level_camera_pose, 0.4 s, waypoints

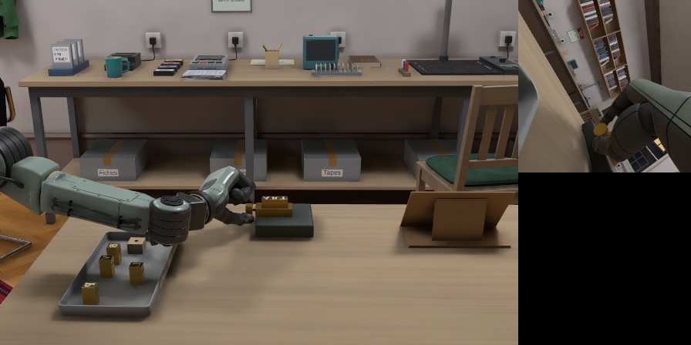R -29 506 1199, 63 60 49, 2 -64 76, 11, tips 19 35 148, 21 76 150, 8 54 76, -13 52 68. Base. Camera 550, 0 33 94, 100 1 0
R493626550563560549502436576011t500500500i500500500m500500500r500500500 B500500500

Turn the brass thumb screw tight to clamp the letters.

R493627550563559551502433574000t502512497i502487496
